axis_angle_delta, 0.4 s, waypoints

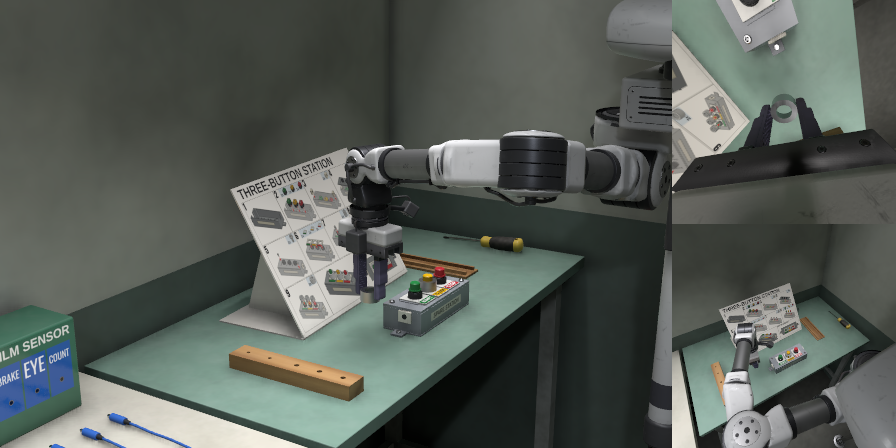R 613 233 107, 0 0 -100, -98 20 0, 34. Camera -208 1552 675, 54 -80 -28, -83 -56 -1

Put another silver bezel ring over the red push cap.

position: -0.4 -5.0 1.5; rotation: 0.00 0.01 1.00 42.2; gripper: 1.5
